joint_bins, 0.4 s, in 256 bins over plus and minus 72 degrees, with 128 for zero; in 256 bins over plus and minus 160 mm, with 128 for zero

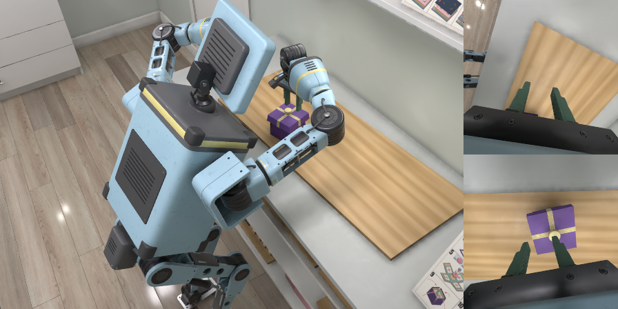R joints 136 8 -83 84 -78 99 -115, 501 19 179, 1 1 -100, -20 98 1, 43. L joints 142 59 -93 112 104 -98 -26, 472 293 159, 1 0 -100, 98 19 1, 40. Torso joints 317. Base. Camera -345 -1046 1267, 34 63 -70, 84 -54 -8

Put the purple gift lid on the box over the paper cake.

133 148 127 143 135 130 124 99 127 128 128 128 127 129 128 94 131 128 128 128
